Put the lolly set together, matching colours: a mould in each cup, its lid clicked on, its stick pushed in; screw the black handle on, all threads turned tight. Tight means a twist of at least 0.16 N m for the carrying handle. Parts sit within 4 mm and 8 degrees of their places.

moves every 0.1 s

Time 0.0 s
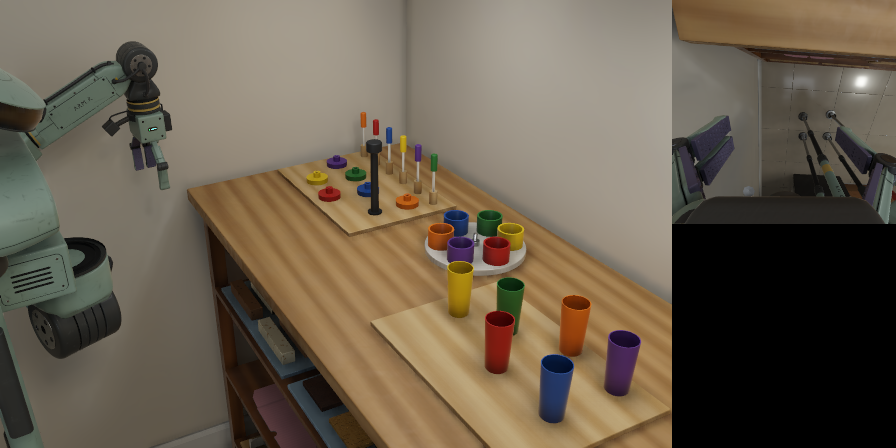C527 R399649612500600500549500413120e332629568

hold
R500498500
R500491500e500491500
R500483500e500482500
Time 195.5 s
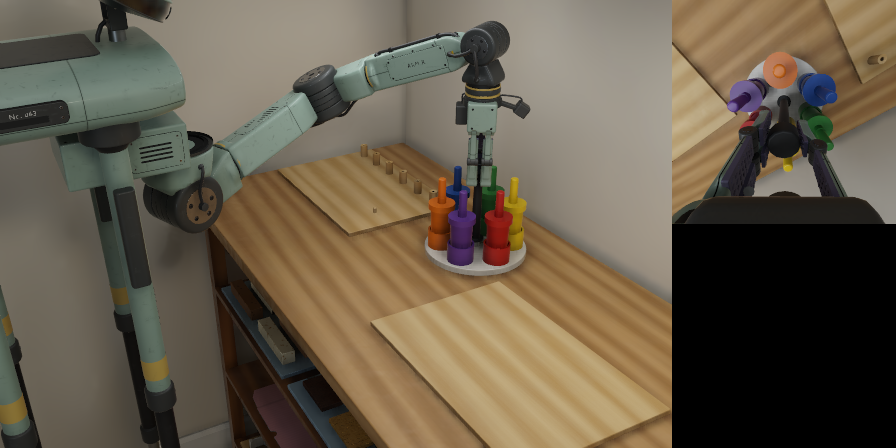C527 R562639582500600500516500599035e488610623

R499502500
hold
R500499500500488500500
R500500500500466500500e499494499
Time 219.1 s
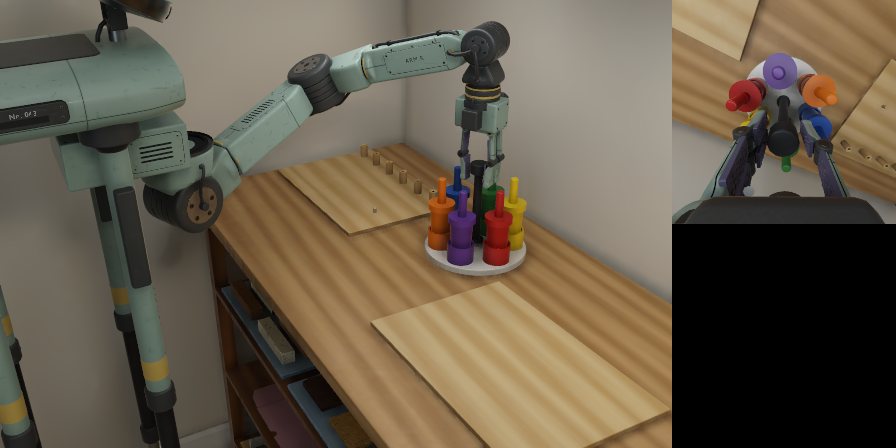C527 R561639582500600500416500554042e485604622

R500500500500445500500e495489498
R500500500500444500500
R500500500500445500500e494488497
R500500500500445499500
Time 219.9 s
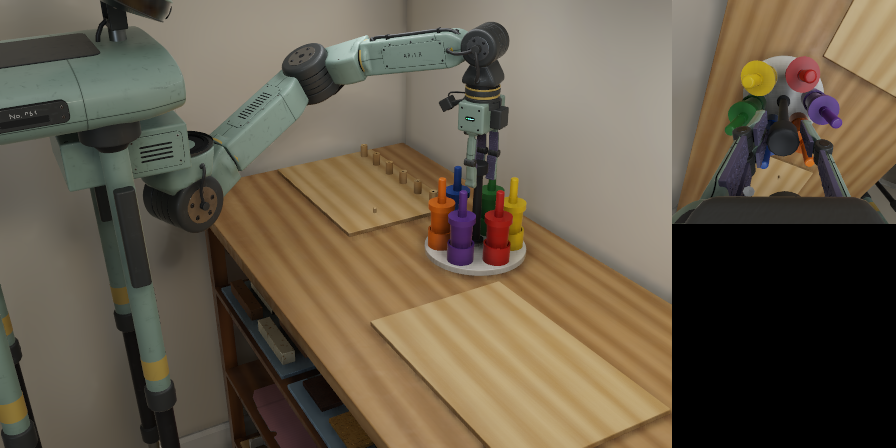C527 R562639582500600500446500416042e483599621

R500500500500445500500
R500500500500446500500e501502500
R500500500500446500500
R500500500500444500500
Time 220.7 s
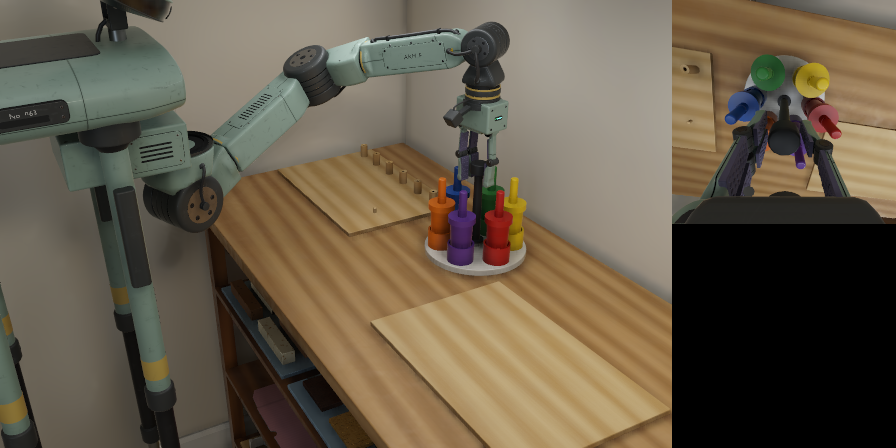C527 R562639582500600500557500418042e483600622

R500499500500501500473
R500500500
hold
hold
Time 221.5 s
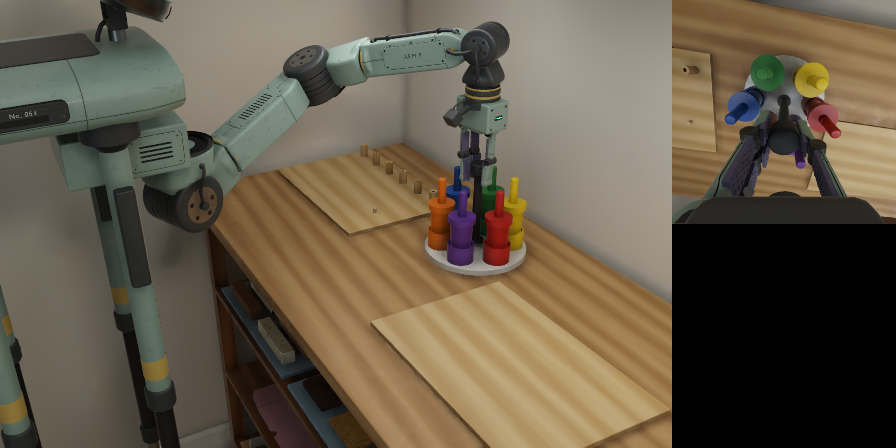C527 R562639582500600500557500418031e483600621

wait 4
R500501501
hold
hold
R499503501
R499504501500503500500
R500504501500521500500
R500504501500542500500e502510504
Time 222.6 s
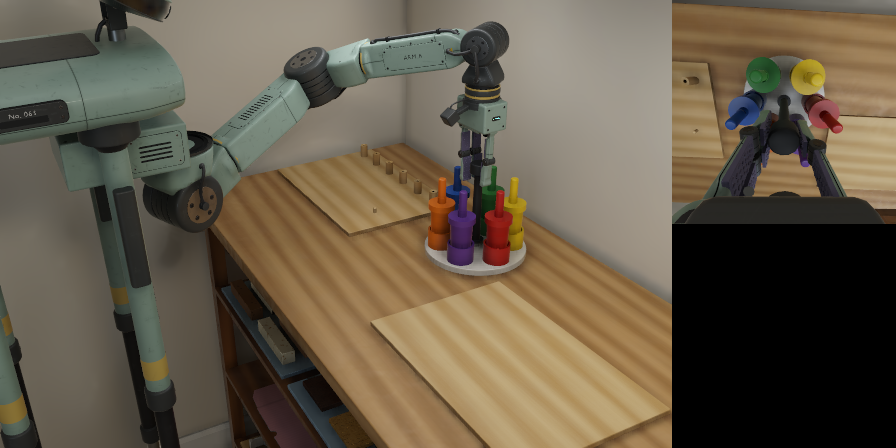C527 R561639582500600500540500408031e484601622

R500504500500553500500e504511503
R500504500500555500500e504512503
R500504500500555501500e503512503
R500504500500555501500e504511502
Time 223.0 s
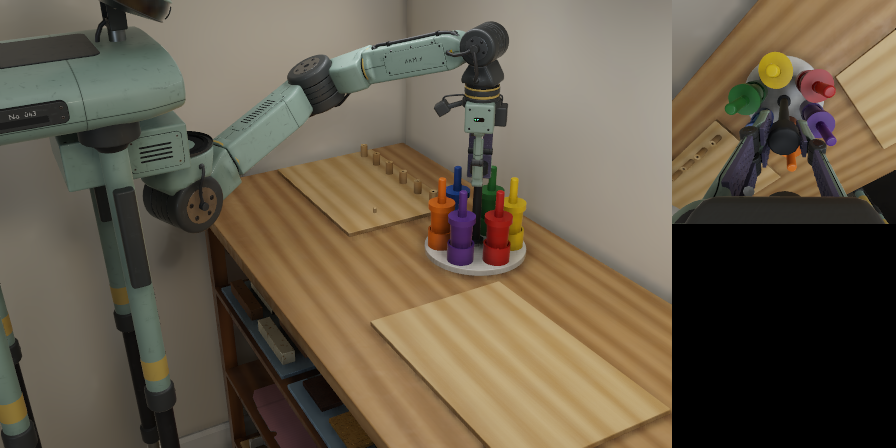C527 R561639582500600500465500406031e485605623

R500504500500557500500e505511502
R500504500500557500500e504511502
R500504500500556500500e504510502
R500504499500556500500e504509501
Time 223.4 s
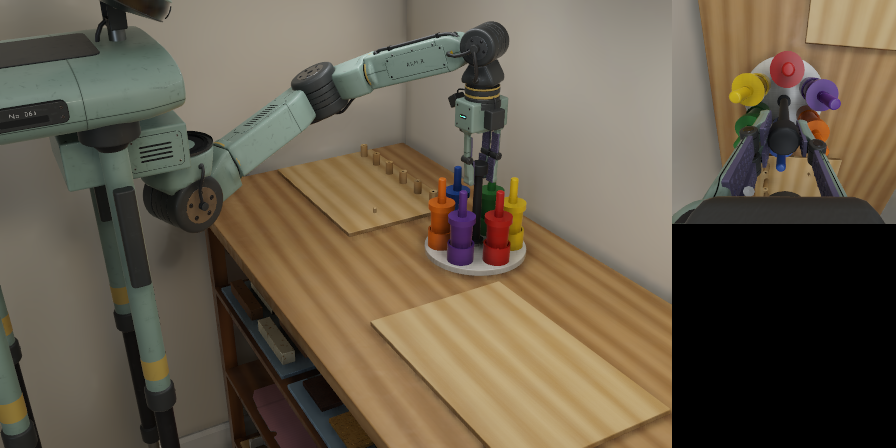C527 R562639583500600500409500459031e487609623

R499504499500556500500e500498500
R499504499500556500500e498498501
R499504499501557500500e500503501
R499504499501556500500e503508501
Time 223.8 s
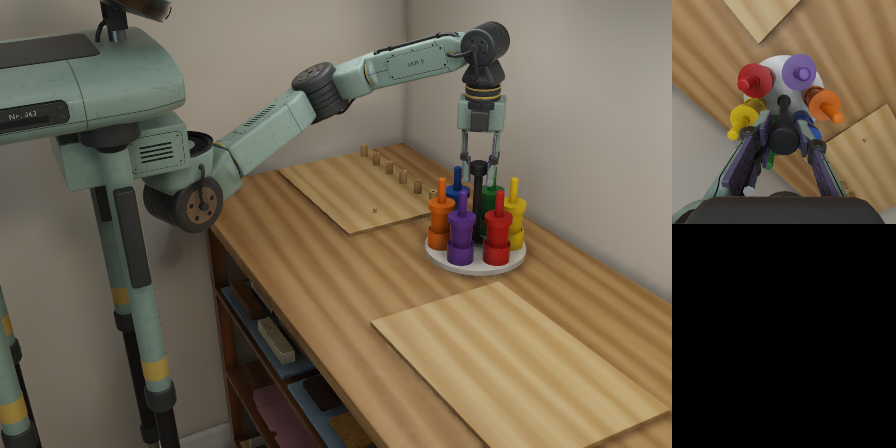C527 R562639583500600500406500535031e487609623

R499504499500556500500e499499501
R498504499500557500500e497497502
R498504499500556500500e500502502
R498504499500556501500e502508502
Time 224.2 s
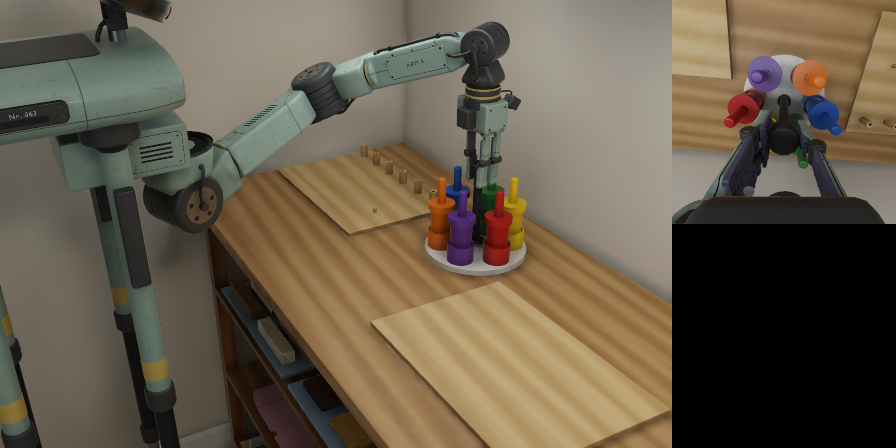C527 R562639582501600500457500590031e487609623

R498504499500557501500e503509501
R498504499500555501500e503509501
R499503500500536500500
R499503500500516500500
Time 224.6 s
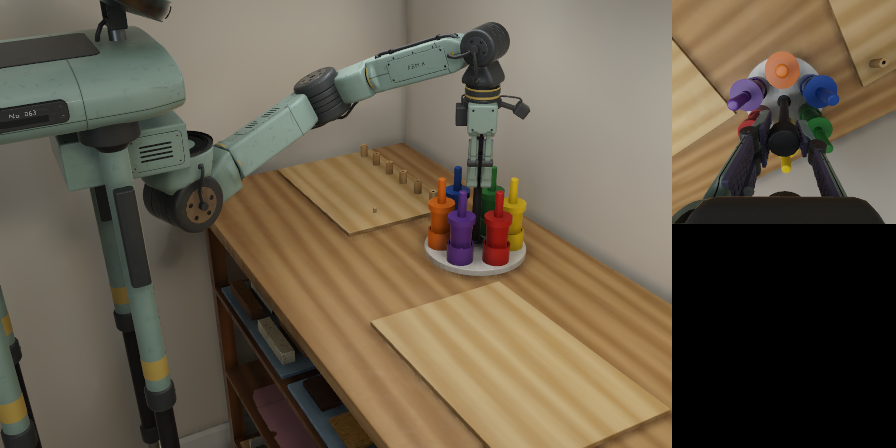C527 R562639582500600500514500599032e488612623

R499503500500505500500
hold
R499503500500502501515
hold
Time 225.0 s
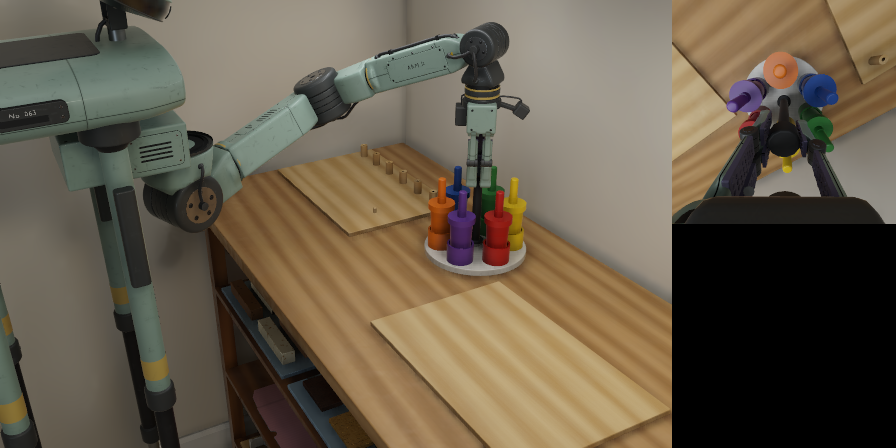C527 R561640582500600500516500599033e488612623

hold
hold
hold
hold
R501497500
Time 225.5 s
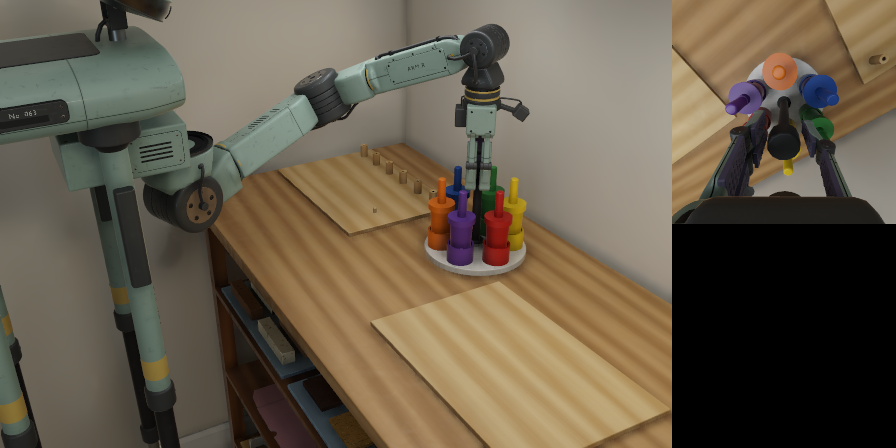C527 R561640582500600500517500599046e488612623

R500484500
R500470500500500500540
R502462497500499500540
R506462492500498500540e506476478
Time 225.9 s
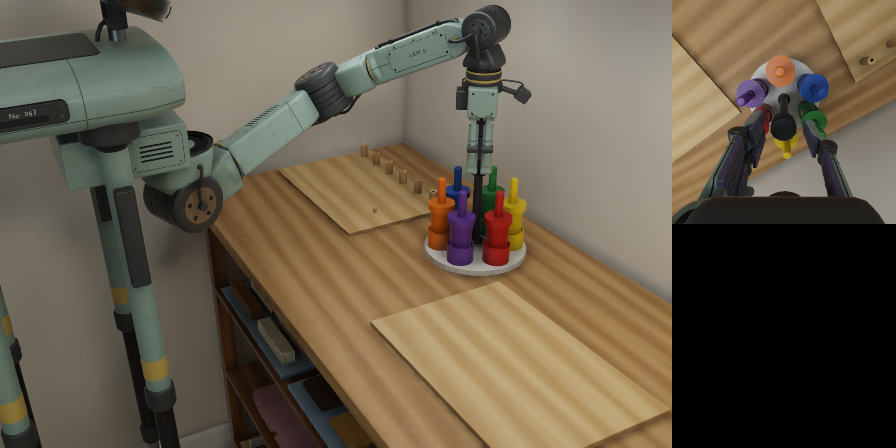C527 R562630582500600500516501599053e489607619

R515470480501494500540e512475467
R524476467501489500540e519478455
R531485457500486499500e526484446
R533490456500486499500e525489440
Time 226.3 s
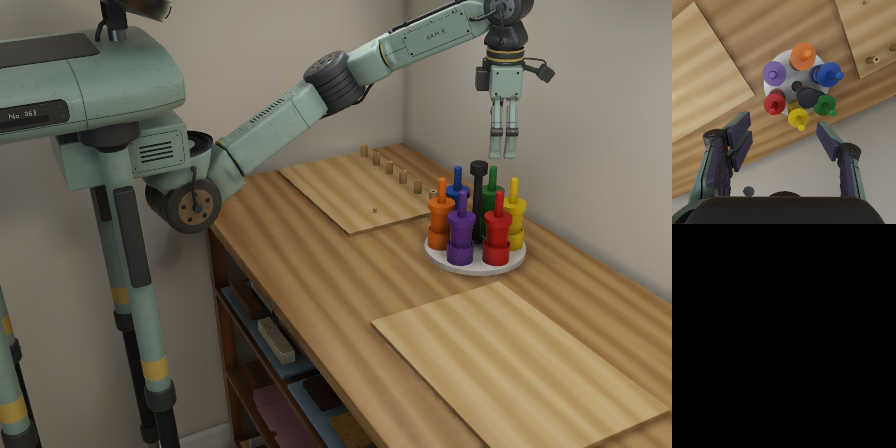C527 R570619570499600500503500600087e496599602

R530494461500487499500e522493440
R525496467501489499500e516495443
R516499480501493499500e509497463
R507500492
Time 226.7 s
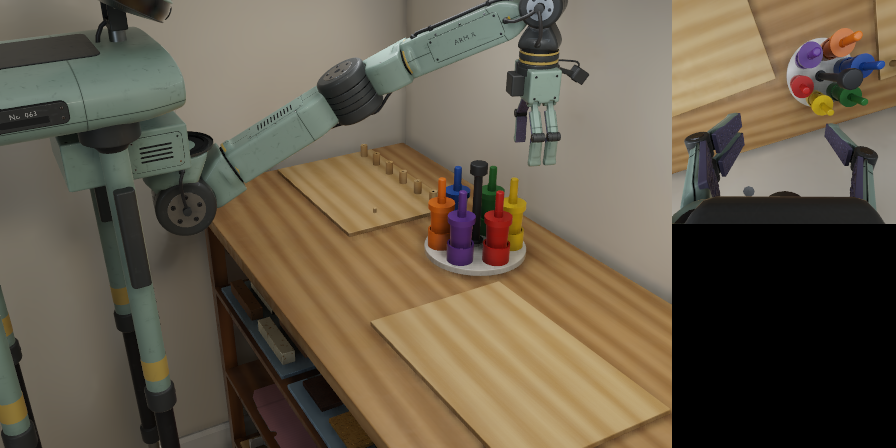C527 R579617556499600500489500599101e502596579

hold
hold
hold
hold
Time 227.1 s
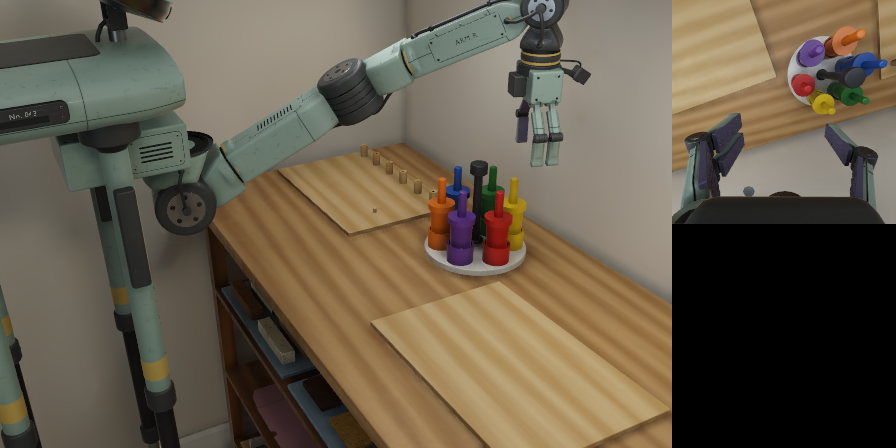C527 R579618556500600500488500599101e502596579

hold
R500501499
hold
hold
hold
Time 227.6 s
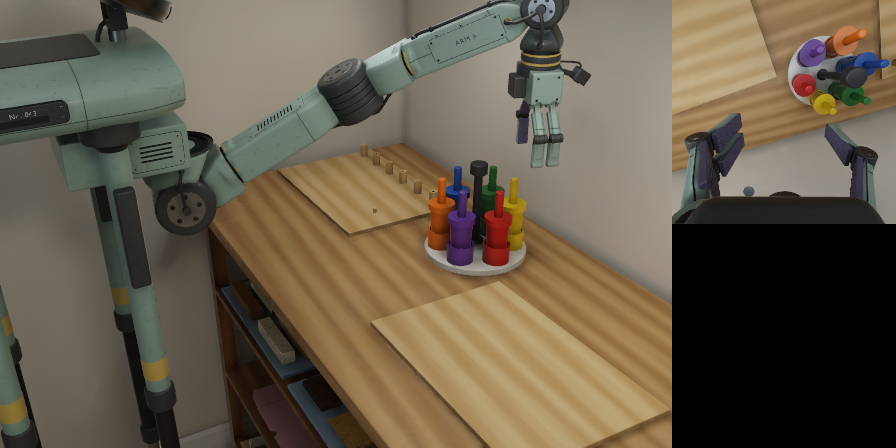C527 R579618556500600500488500599101e502596580

hold
hold
hold
hold
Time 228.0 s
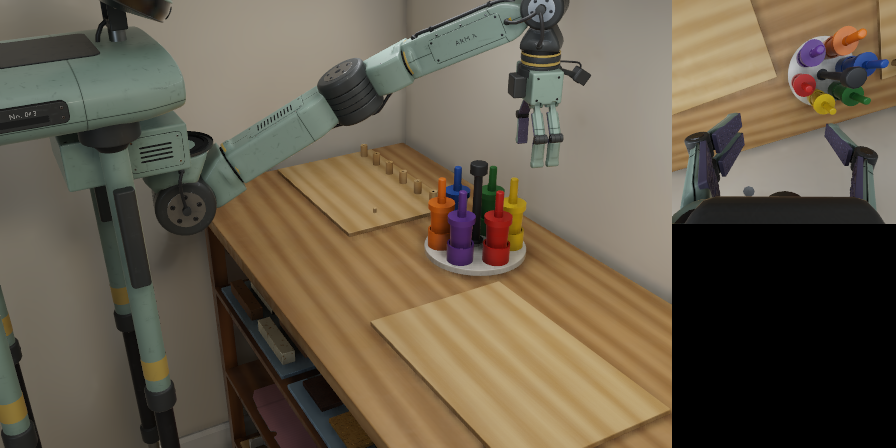C527 R579618556500600500488500599101e502596580

hold
hold
hold
hold
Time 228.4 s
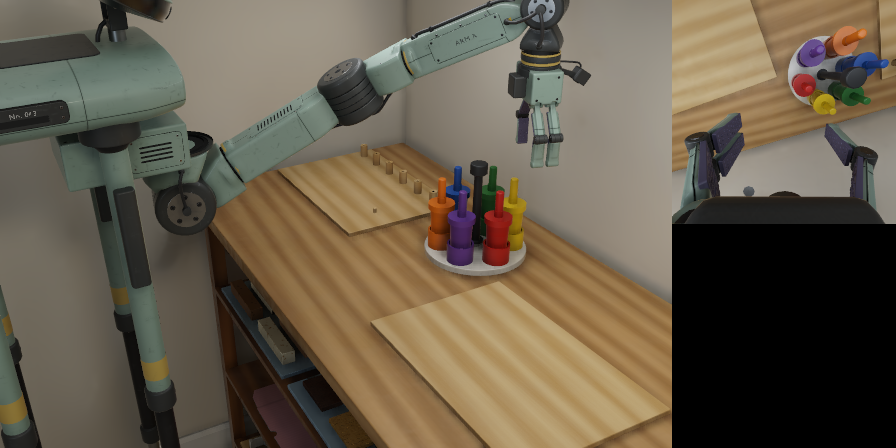C527 R579618556500600500488500599101e502596580

done
